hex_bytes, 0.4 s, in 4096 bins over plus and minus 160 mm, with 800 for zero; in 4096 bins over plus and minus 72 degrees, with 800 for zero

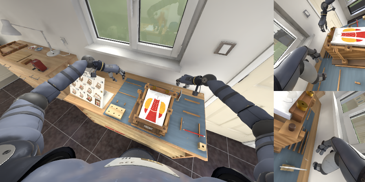R 366 565 498, 18 93 33, -79 -6 61, 30, tips 15 24 124, 23 69 125, 6 69 125, -10 41 66, -21 39 59. L -129 472 480, 26 96 7, -94 26 -22, 40, tips 15 -19 125, 24 -74 126, 6 -75 125, -10 -40 66, -21 -39 59. Base. Head 6 52. Camera 1559, 0 79 61, 100 0 0

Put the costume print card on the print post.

890669A6B7B068B6CDAFD800800800800800800800800800800800800800800800800800800800800800953800800800800800800800800800800800800800800800800800800800800
